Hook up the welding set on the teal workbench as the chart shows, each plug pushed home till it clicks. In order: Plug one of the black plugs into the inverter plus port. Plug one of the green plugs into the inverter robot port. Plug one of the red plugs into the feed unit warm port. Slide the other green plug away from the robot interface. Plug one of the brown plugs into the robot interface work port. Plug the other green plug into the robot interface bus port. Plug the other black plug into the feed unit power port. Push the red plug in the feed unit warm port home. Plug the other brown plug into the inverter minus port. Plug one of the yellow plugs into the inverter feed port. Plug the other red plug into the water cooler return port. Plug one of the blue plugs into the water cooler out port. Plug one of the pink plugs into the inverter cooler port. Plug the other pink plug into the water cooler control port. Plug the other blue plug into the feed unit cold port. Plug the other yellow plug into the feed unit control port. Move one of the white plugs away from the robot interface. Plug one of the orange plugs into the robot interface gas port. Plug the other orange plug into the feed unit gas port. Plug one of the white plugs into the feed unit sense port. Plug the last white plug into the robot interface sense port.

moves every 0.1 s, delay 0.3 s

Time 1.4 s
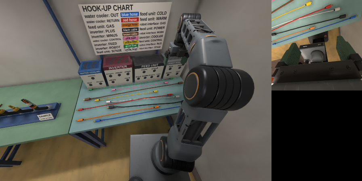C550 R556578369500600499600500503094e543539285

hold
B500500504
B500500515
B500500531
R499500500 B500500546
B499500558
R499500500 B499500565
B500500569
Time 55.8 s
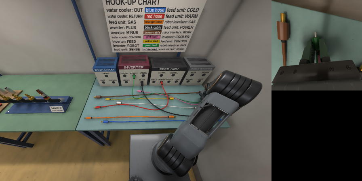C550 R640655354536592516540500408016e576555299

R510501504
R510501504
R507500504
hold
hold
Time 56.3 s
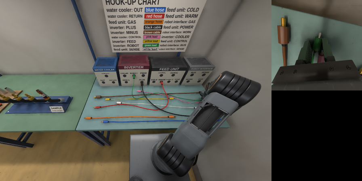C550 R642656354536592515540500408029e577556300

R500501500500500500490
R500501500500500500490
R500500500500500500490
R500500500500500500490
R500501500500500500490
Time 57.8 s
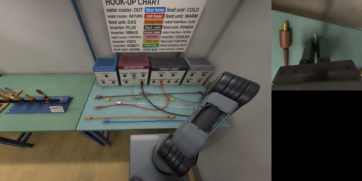C550 R644656355536592515539500408016e578557300

R500491501500502501500
R500484504500505500500
R501487508500510500500
R503495512500514500500
R504501513500515500500
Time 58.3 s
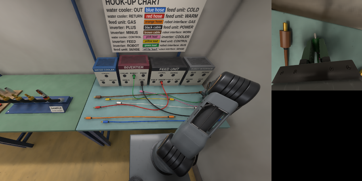C550 R644654355536592515538500408016e578557300

R502504512500514500500
R501510507500508500500
R501514503500503500500
R500511500
hold
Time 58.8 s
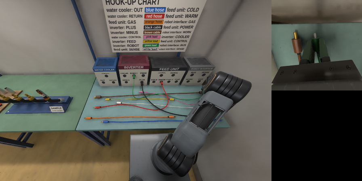C550 R645652361538592506515500401016e578560305

hold
R499510499501500500500
R499506499
R499497499
R499488499
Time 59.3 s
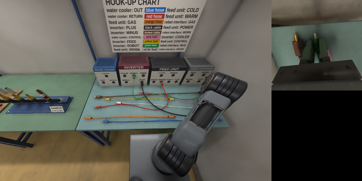C550 R646653362539592504513499401016e579562306

R500480500
R500484500
R500493500
hold
hold
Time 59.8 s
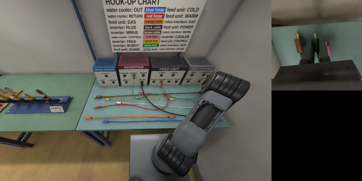C550 R645648362539592505513500401016e577559304

hold
R499501491500502500500
R498502480500504500500
R498502472500505500500
R498503469500506500500
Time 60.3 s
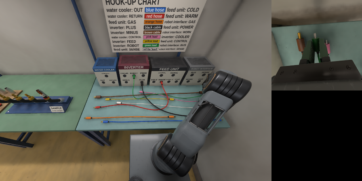C550 R645647361539592505512500401016e577559304

R498504469500507500500
R498506471500506501500
R499510480499504501500
R499514491499502500500
R499515497
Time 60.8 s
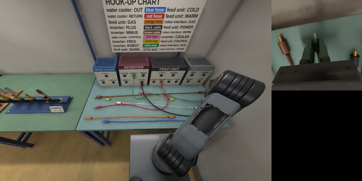C550 R644648346539592501501501400016e575554297

R500513499
R500509500
R500503500
hold
hold
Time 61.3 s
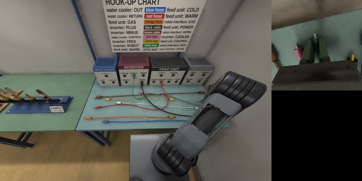C550 R644655342539592499499500400016e577554297

R500501500500500500515
R500501500500500500509
hold
hold
R500495500
R500485501
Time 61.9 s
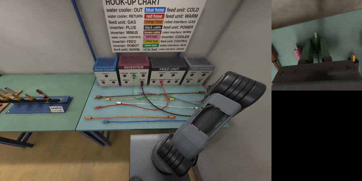C550 R644656342539592499499500400025e577555297

R500479510500500500506
R500479525500499500500
R500484538500498500500
R500489543500497500500
R500494545500497500500
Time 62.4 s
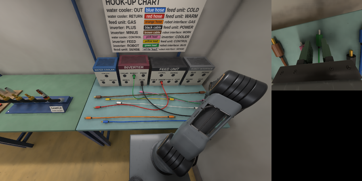C550 R644649345539592499499500400025e575553297

R500499544500498500500
R500502539501498500500
R500504529501498500500
R500503518
hold
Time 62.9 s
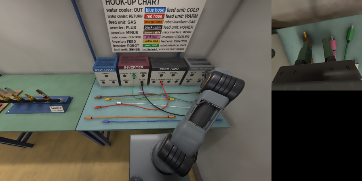C550 R644645369539592501503499400031e576561307

hold
hold
hold
R500508500
R500516499500499500500
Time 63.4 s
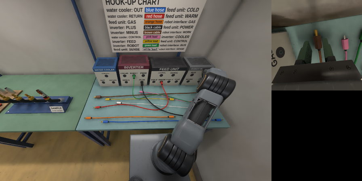C550 R644646375539592502505500400031e577567312

R501518499
R501515499
R500513500
R500511500
R500506500
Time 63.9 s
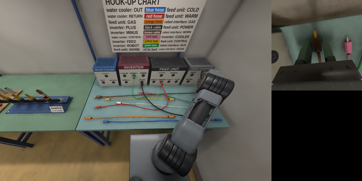C550 R644652375539592502506500400031e578568313

hold
R500502500500500500469
hold
hold
hold
hold
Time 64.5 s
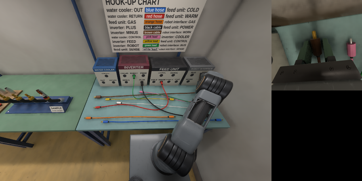C550 R644656375539592502506500400031e579570314

hold
R499500500
R498489499
R495477498500497500500
R492475497500491500500
R490482496500485500500
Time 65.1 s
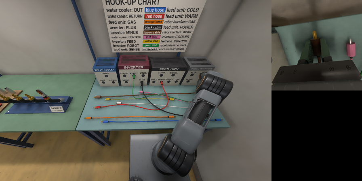C550 R644655374539592502506500400022e579570313

R490488497500482500500
R490490498500481501500
R490491499499481501500
R489493499499481500500
R489494499500481500500
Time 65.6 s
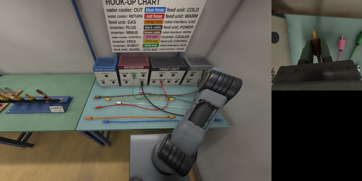C550 R639645373538592512529500404022e575561308

R489495500501481500500
R489496500500481500500
R489498500500481500500
R489499501500481500500
R488500501500481500500
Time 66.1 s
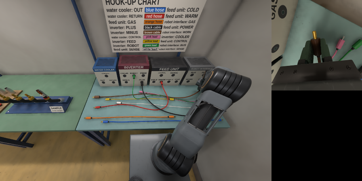C550 R633642373531592524562500421022e572555303

R488501501500481500500
R489501501500481500500
R489502502499481500500
R488502502499480500500
R488502502500480500500
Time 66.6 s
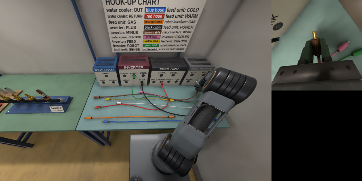C550 R627642373521592534586500448022e570552300

R488502502500481501500
R488503502500481501500
R489504503500481500500
R491505507500485500500
R493505511500490500500
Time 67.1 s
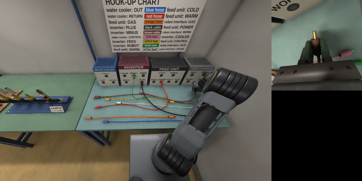C550 R620643374507592538598500482022e571552299

R497503508
hold
R500499500
R500500500
R500500500500499500500
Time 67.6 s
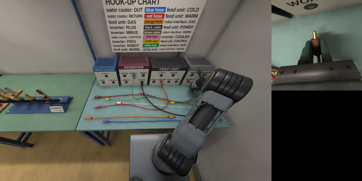C550 R617645378499592539600500502022e572554302

hold
hold
R501499507
R501498513
R501498516
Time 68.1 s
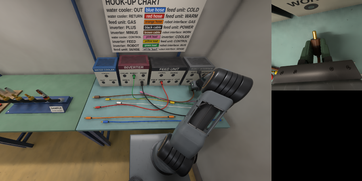C550 R617645378499592539600500502022e572555302

R501497516
R500498514
R500500512
R501501509
R500502508
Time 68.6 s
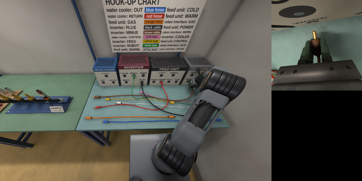C550 R617644385499592539600501502022e573558305

R499500508
R500499508
R500500509
R500500512
R500500515
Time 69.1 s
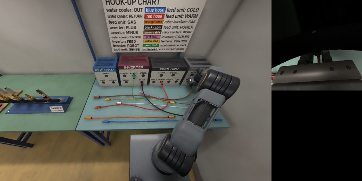C550 R617645390499592539600500502022e573561309

R500500515
R500500513
hold
R500500511
hold
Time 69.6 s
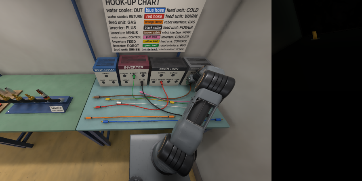C550 R617645395498593538600501502022e574564312

R500500510
R500500504
R500500498502500499515
R500500497501500499513
R500500497
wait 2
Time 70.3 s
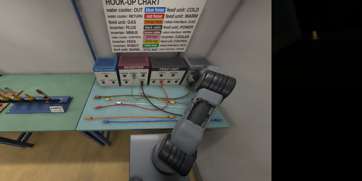C550 R617645393499592539600500502022e574563310

R501500500
R501498499
R501488495500502500500
R501478491500504500492
R505482486500509500500
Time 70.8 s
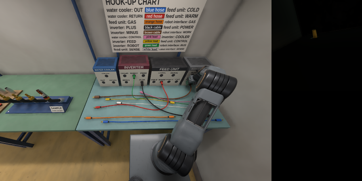C550 R618645393499592539600500502035e574562310

R510493481500515500500
R512498479500518500500
R512498478500519500500
R512499477500519500500
R512500478500519500500
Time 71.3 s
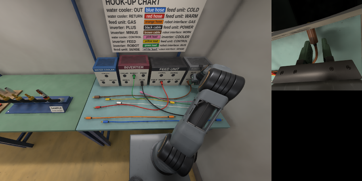C550 R620638386505592539599500488027e571557305

R511501479500519500500
R512501478500519500500
R512502477500519500500
R512502478500519500500
R511502478499519501500
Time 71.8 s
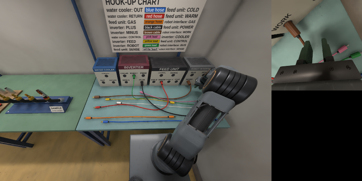C550 R627638374519592535588500453027e570552299

R512502477499519500500
R512503478500519500500
R511504478500519500500
R511505477500519500500
R511505478500519500500
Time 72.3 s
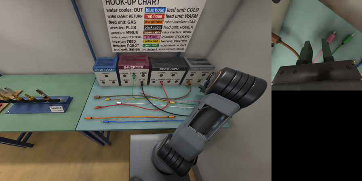C550 R633639362529592526566500425027e569549295

R511505480500519500500
R511506481500519500500
R511507483500519500500
R511507486499519500500
R510507489499519500500
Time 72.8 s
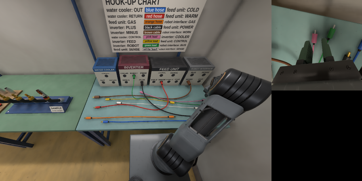C550 R639641350537592514535500406027e571549293

R510507492500518500500
R508506494500515500500
R506504497500511500500
R503502499500506500500
hold
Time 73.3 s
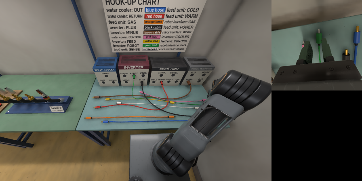C550 R645645343539592500499500400027e574551294

hold
hold
hold
R499508500500500499500
R498516500500500498500
R499517500
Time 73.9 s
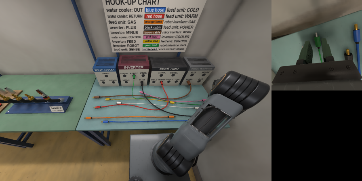C550 R647646342539592495489500401027e576553296

R499515500500501499500
R500513500
R500511500
R500506500
hold
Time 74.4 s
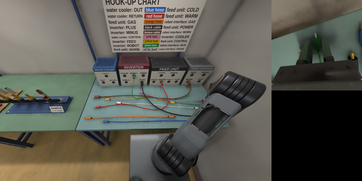C550 R646653342541591495488500401027e577555298

hold
R500502500500500500473
hold
hold
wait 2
R500502501
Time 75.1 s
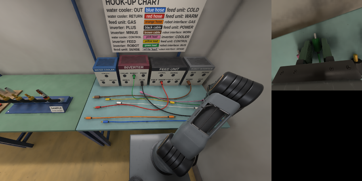C550 R646655342541591495488500401027e578556299

R499496500
R498484499500499500500
R495473502500495500500
R493470506500489501500
R492472510500485501500
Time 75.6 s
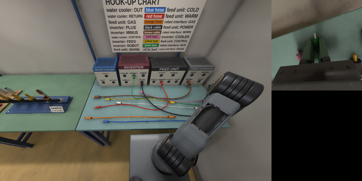C550 R646655341541591495488500401016e578556298

R491475512500483501500
R491477514500482500500
R491479514500482500500
R491480513500482501500
R491483513500482501500
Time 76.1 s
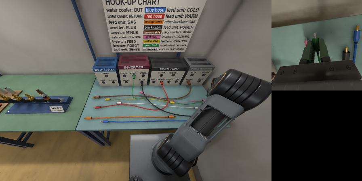C550 R642640345540592504510500400016e571549293

R491486514500482500500
R490489514500482500500
R489490514500482500500
R489492514500482500500
R489493515500482500500
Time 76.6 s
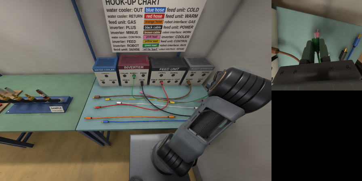C550 R637630353536592517543500410016e567546290

R490494515500482500500
R490495514499482500500
R489497514499482501500
R488497515500482501500
R488498515500482500500
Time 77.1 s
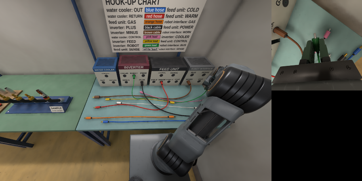C550 R632626361528592528571500430016e565545290

R488499514500482500500
R488499514500482500500
R489499514501482500500
R489500515500482500500
R488501515500482500500
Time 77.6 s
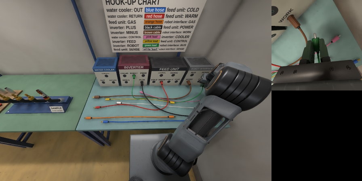C550 R625624369516592535591500458016e565546292

R488501514500482500500
R490502514500485500500
R493504517500490500500
R496504514500494500500
R498502507
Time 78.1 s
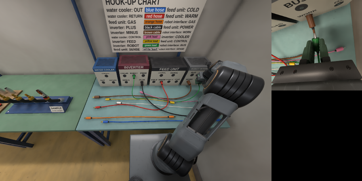C550 R619625377503592539600500492016e567548296

hold
hold
hold
R502498506
R503496512501500500500
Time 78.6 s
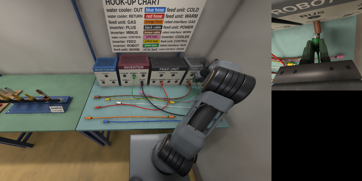C550 R616626382499592539600500502016e568551299

R503497514
R502498512501500500500
R501499510
R500501508501500500500
R500501507
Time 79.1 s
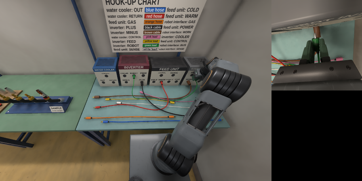C550 R618625387499592540600500502016e569553302

R500501507
R500501508
R500500510
R500499512
R500500515
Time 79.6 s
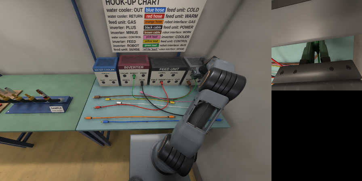C550 R618625391499591540600500502016e570556305

R501500513
hold
R500500511
hold
R500500510
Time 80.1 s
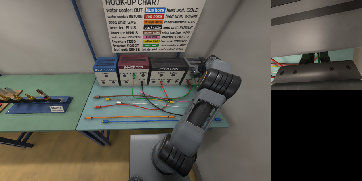C550 R617625395499592539600500502016e571558308

R500500504
R500500498502500500515
R500500497502500500514
R500499497
R500499497500500500500
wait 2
